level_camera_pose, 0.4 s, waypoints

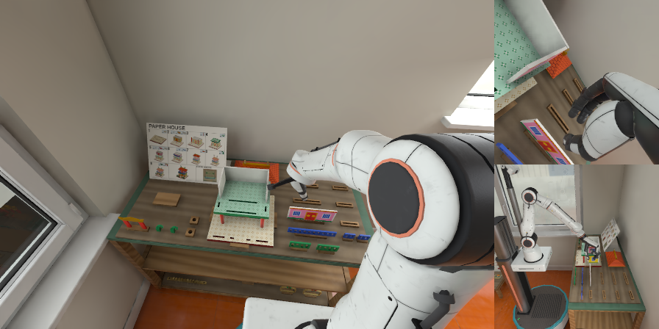R 223 671 531, 34 94 -5, -5 8 100, 31, tips 22 40 177, 33 93 178, 9 93 178, -14 57 94, -30 56 84. Base. Camera 1615, 0 70 72, 100 0 0
R556668383534594495495508600031t500500500i500500500m500500500r500500500l500500500 B500500500

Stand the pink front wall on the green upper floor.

R570684378542591496510500600032l500500499
